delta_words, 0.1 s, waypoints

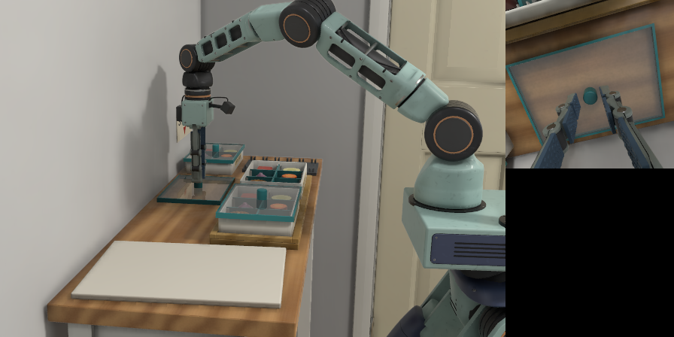R -129 409 1619, 0 100 -1, -13 -1 -99, 33. Base. Camera 459, 0 24 97, 100 -1 0

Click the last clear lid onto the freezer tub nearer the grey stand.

R down 15 tipaway 0 B500500500
